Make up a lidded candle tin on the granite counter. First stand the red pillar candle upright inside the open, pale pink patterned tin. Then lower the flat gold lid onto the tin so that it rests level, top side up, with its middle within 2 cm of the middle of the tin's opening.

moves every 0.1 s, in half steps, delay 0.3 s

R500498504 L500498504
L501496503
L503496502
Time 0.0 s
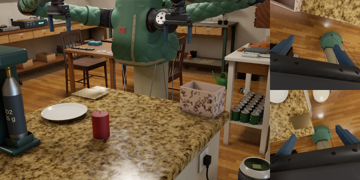C518 R411551645500600500417500556110e341522748 L554563621500600500417500556110e665513682

L504498500
L508500498e499522486
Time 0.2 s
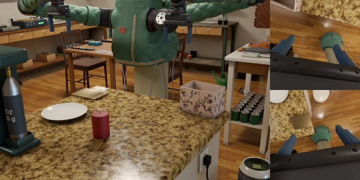C518 R411551645500600500417500556110e341522748 L554563621500600500417500556110e664513682

L511502493499498502500e501526487
L514504488e501530487
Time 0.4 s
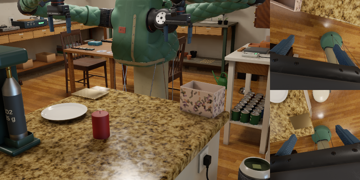C518 R411551645500600500417500556110e341522748 L554563620500600500417500556110e665513683

L515504486499500502500e500534484
L517508482499500502500e501542482
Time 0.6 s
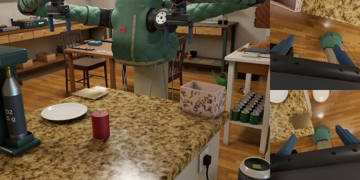C518 R411551645500600500417500556110e341522748 L555564619499600500417499556110e665514683

L517508480499498502500e501540482
L518510478499498502500e502550480
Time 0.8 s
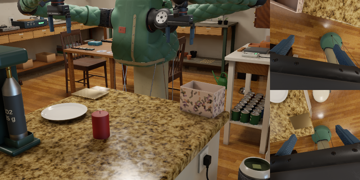C518 R411551645500600500417500556110e341522748 L557565617498600500417499556110e666517683

L519512476499500502500e502552480
L517514475501500503500e500556477
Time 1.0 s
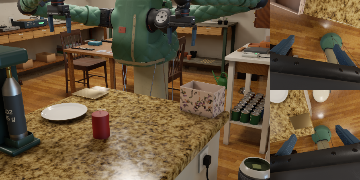C518 R411551645500600500417500556110e341522748 L558566615498600500417498555110e667519683

L517516475501500503500e496556475
L515518471e497562473
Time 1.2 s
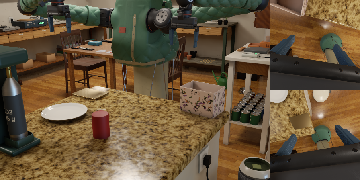C518 R411551645500600500417500556110e341522748 L560568612497600500417498555110e667522682

L513520470499502502500e492566467
L511520469e488564465
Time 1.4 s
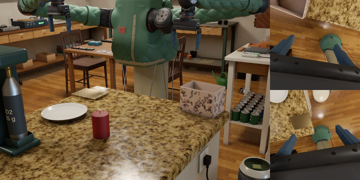C518 R411551645500600500417500556110e341522748 L562570608495600501417496555110e668526681

L508520470500504500500e489556468
L506522471e485554466
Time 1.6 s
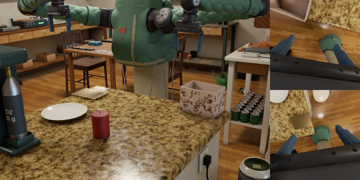C518 R411551645500600500417500556110e341522748 L564573605495600501417495556110e668531680

L502520469498504499500e484552465
L499518469498504499500e481554461
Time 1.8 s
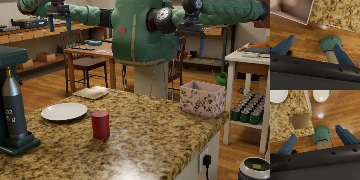C518 R411551645500600500417500556110e341522748 L564575602495600501417495556110e667535678

L497516470e478548462
L495516474499504497500e477540461
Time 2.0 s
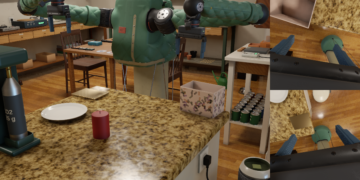C518 R411551645500600500417500556110e341522748 L565578597495600501418495558110e666539676

L495518474499506497500e476536462
L492512474499506497500
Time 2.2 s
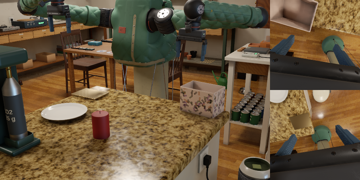C518 R411551645500600500417500556110e341522748 L564579595495600501419495558110e665543673

L491510476499504497500
L490508478499504497500
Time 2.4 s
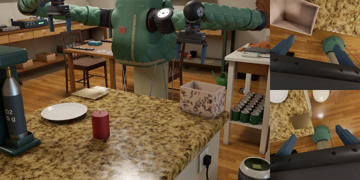C518 R411551645500600500417500556110e341522748 L564582591496600501420496560110e663546671

L491508481499504497500e475524467
Re507502488 L491504483499504497500e476516470
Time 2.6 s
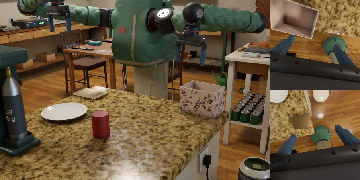C518 R411551645500600500417500556110e341522748 L563583588497600501421497562110e661548668

L492502486
L491500488497504498500
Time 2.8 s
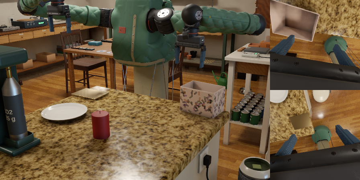C518 R411551645500600500417500556110e341522748 L562584586498600501422498563110e660550666

L492500490
L495500492499502497500
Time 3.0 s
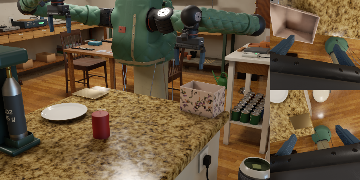C518 R411551645500600500417500556110e341522748 L561585584499600501423498563110e658551664

L498498496
L498498499
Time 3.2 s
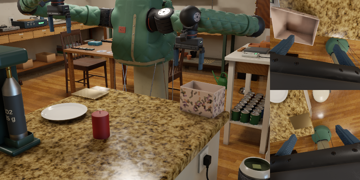C518 R411551645500600500417500556110e341522748 L560585583499600500423499564110e657551663

hold
hold
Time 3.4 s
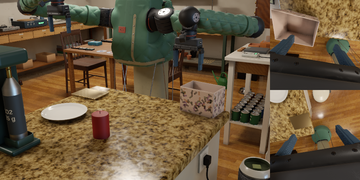C518 R411551645500600500417500556110e341522748 L560586582500600500424500565110e656552662

hold
hold
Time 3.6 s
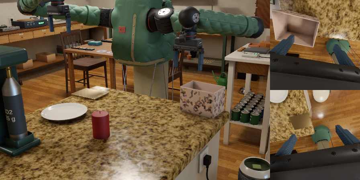C518 R411551645500600500417500556110e341522748 L560586582500600500424500565110e656552662

L498494503
L499492506
hold
L499494506
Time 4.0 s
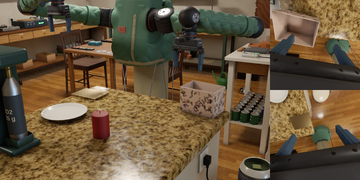C518 R411551645500600500417500556110e341522748 L560586582500600500424500565110e656552662

hold
hold
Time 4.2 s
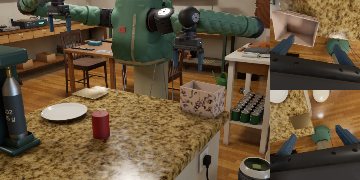C518 R411551645500600500417500556110e341522748 L560585582500600500424500565110e656552662

L501502503500500500492
L500510504500500500473
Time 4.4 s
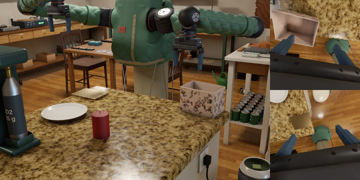C518 R411551645500600500417500556110e341522748 L560585583500600500424500565110e656552662

L500520507
L502526508498500499460
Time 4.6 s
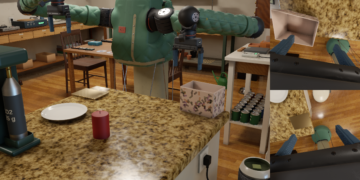C518 R411551645500600500417500556110e341522748 L560585583500600500424500565110e656552662

L502532508498500499480
L499534509500502500478
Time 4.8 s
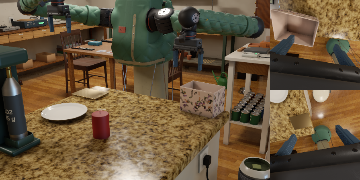C518 R411551645500600500417500556110e341522748 L560587583500600500424500565093e657552662

L499540509
L500546507499500502493
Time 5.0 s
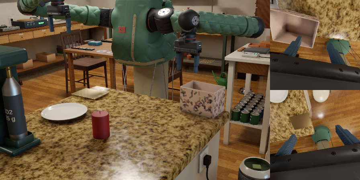C518 R411551645500600500417500556110e341522748 L560590583500600500424500565063e658552663

L500554507
L501558505
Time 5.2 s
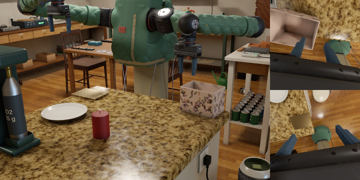C518 R411551645500600500417500556110e341522748 L560594584500600500424500565042e658552664

L500552504
L501538503
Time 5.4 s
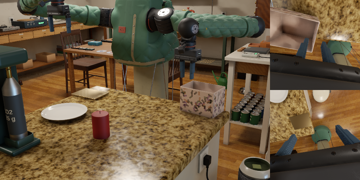C518 R411551645500600500417500556110e341522748 L560601584500600500424500565036e659552665

L501518503
L501504503
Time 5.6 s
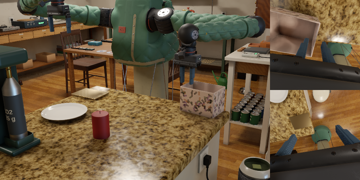C518 R411551645500600500417500556110e341522748 L560608585500600500424500565036e659552665

hold
hold
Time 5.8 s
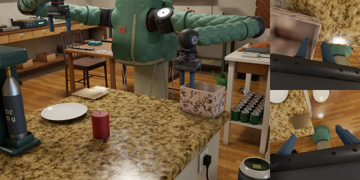C518 R411551645500600500417500556110e341522748 L560610584500600500424500565036e659552665

L500496504500500500464
hold
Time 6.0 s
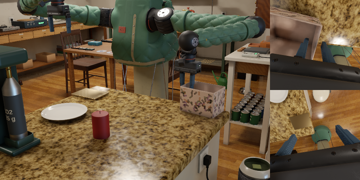C518 R411551645500600500417500556110e341522748 L560611585500600500424500565036e659552665

hold
hold
hold
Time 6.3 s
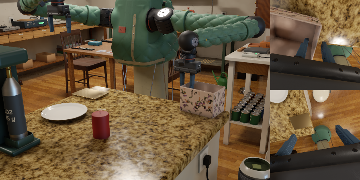C518 R411551645500600500417500556110e341522748 L560611585500600500424500565017e659552665

hold
L495488504
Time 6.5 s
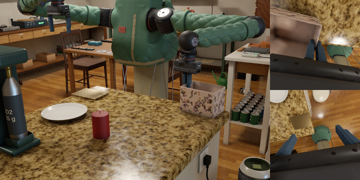C518 R411551645500600500417500556110e341522748 L560611585500600500424500565003e659552665

L489476507
L470472515498498499500
L447480527498496499500
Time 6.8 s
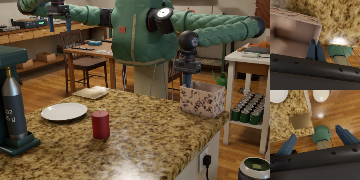C518 R411551645500600500417500556110e341522748 L560610585500600500424500565003e659552665

L428488536498494499500
L423492540498494499500
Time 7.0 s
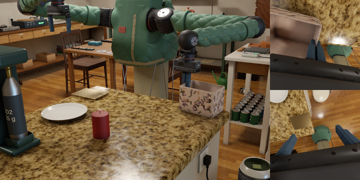C518 R411551645500600500417500556110e341522748 L558608586499600500423499564003e658553664

L421494539498494499500
L425494537500494500500
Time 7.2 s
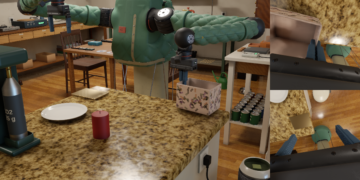C518 R411551645500600500417500556110e341522748 L551607589499600500422500563003e656555661

L425496537500494500500e450536454
L430498536498494499500e449534456
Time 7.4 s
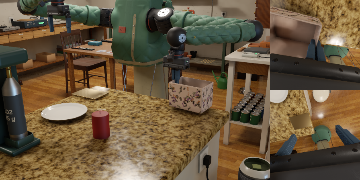C518 R410551645500600500417500556110e341522748 L544607592500600500421500561003e652558657

R500496504 L446506529498494499500e460526465
L469514517
